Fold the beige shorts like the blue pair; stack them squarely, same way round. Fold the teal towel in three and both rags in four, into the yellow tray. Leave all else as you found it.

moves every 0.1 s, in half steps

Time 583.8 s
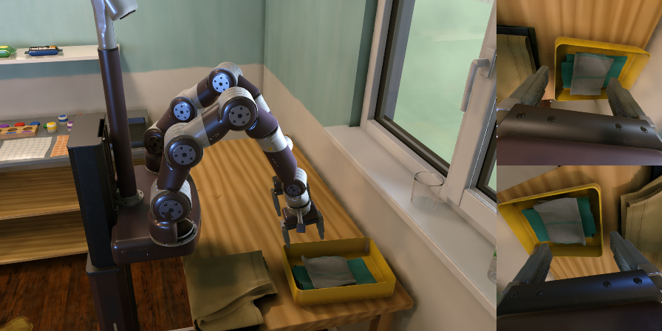C530 R545718510520597512403522488094e493605497 L540718551522597493597478512094e483610567

R491484496499500502500 L489484512
L495490505501498502500
R498496501
L498500501
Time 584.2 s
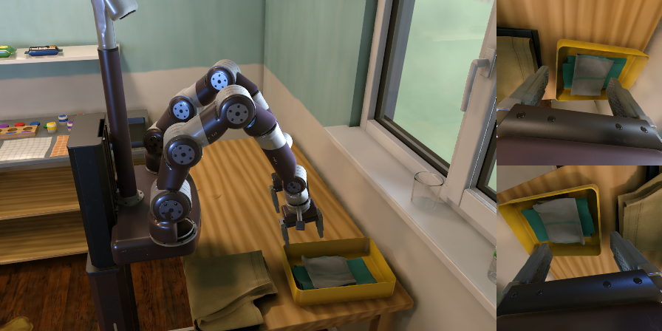C530 R544716510519597512403521488094e491604497 L539716552521597494597479512094e482608568

hold
R498498499
hold
hold
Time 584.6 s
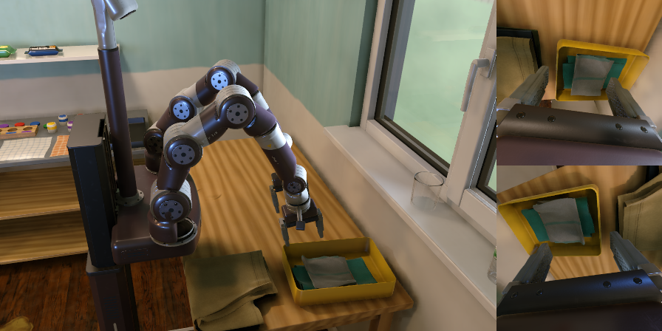C530 R544716510519597512403521488094e491604497 L539716552521597494597479512094e482608568

hold
hold
hold
hold
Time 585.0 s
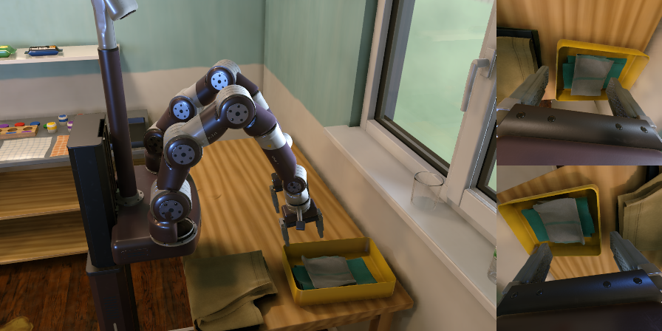C530 R544716510519597512403521487094e491604497 L539716552521597494597479512094e482608568

done
